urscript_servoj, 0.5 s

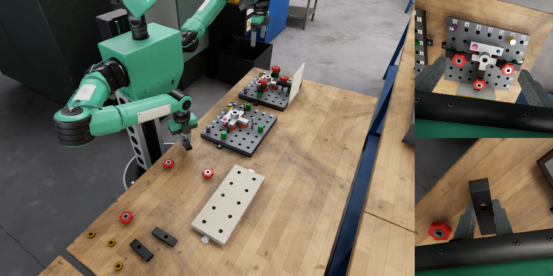R joints 105 42 -107 128 -85 78 -74, 434 -145 55, 0 0 -100, 38 92 0, 26. L joints 12 114 10 117 122 -98 39, 386 452 286, 0 0 -100, -18 98 0, 110. Torso joints 568. Base. Camera 1070 -684 824, -50 54 -67, 75 66 -4
servoj([1.8328, 0.7289, -1.8736, 2.2271, -1.4914, 1.3546, -1.2914]) # right
rq_move(195) # right
servoj([0.2098, 1.9948, 0.1682, 2.0420, 2.1265, -1.7025, 0.6807]) # left
rq_move(0) # left
set_torso([0.568])
set_base([0.000, 0.000, 0.0000])

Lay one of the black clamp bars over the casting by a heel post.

servoj([1.9074, 0.5113, -1.7585, 1.9917, -1.3124, 1.4349, -1.4965]) # right
rq_move(255) # right
servoj([0.2107, 1.9957, 0.1693, 2.0408, 2.1279, -1.7038, 0.6801]) # left
